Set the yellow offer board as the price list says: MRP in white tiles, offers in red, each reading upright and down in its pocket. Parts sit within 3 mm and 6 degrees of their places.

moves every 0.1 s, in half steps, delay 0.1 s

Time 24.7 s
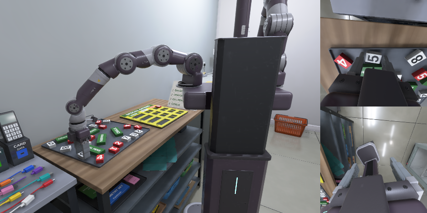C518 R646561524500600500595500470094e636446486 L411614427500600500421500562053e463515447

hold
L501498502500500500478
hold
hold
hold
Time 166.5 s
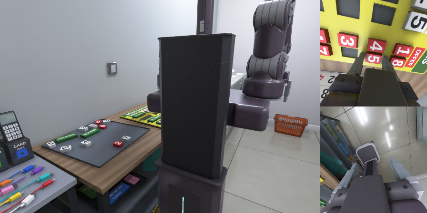C518 R633561457500600500572500431094e607446427 L508614594500600500418500557053e510515538

hold
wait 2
L499472497500502500500
L492448492500506500500
L466436477500512500500
L439438460500518500500
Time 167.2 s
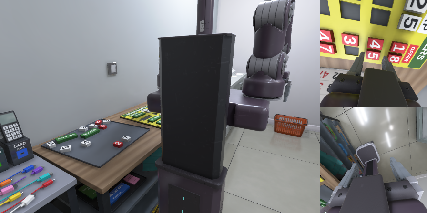C518 R633561457500600500572500431094e607446427 L504605592500600500421500561053e508506537

L418450449500522500500
L406464440500524500500
L399474437499526502500
L397478436497526501500
L397482436497526501500
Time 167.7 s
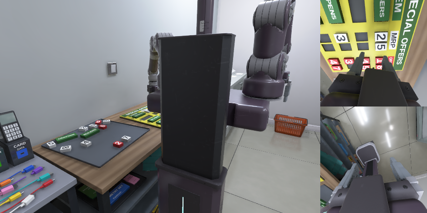C518 R633561457500600500572500431094e607446427 L480596577500600501436500577053e494490528

L398486434499524502500
L397488436499524502500
L398490434499526502500
L398494434499526502500
L397494436499526502500
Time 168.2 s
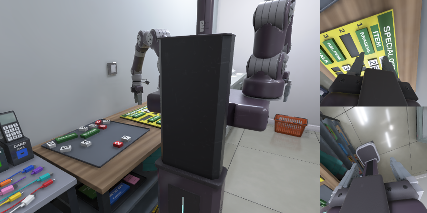C518 R633561457500600500572500431094e607446427 L452593560500600501456499590053e478486519

L395496435499526502500
L395498435499524502500
L397500436499524502500
L397502436499526502500
L397506436499526502500
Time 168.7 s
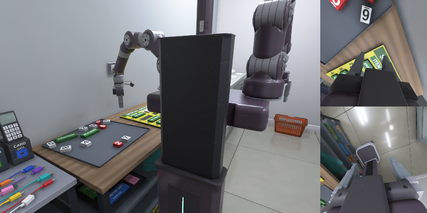C518 R633561457500600500572500431094e607446427 L424593543500600501479499598053e462489508

L398510434499524502500
L400518435499524502500
L404526439499524502500
L427536453499520502500
L453540469499514502500
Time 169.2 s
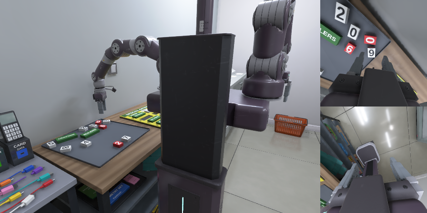C518 R633561457500600500572500431094e607446427 L399600527501600500500500600053e448501499

L477530483
L492514494
hold
L503500499
hold
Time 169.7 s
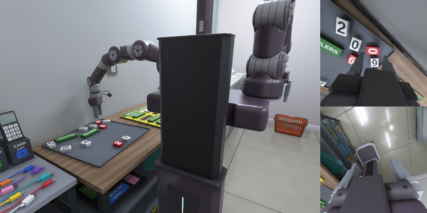C518 R633561457500600500572500431094e607446427 L396604525500600500503500600053e446506498

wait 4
L503498499
hold
hold
L497510497500488500500
L492522494500480500500
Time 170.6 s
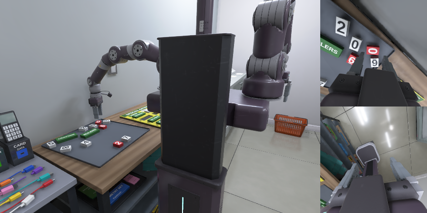C518 R633561457500600500572500431094e607446427 L396605525500600500499500600053e446507498

L493524495500484500500
L499520497
L503524499
L503528499
L503522499
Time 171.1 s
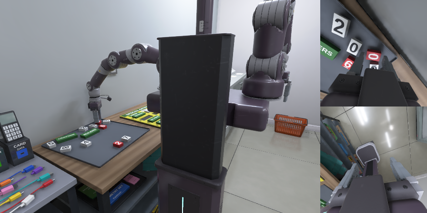C518 R633561457500600500572500431094e607446427 L395613524501600500492500600053e445515498

L500510500
hold
hold
L503498499
hold
L503498499500500500478
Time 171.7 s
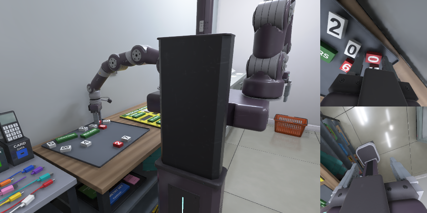C518 R633561457500600500572500431094e607446427 L395614525500600500493500600053e444516498

hold
hold
hold
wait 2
L503472499502502501500
L508446501502506501500
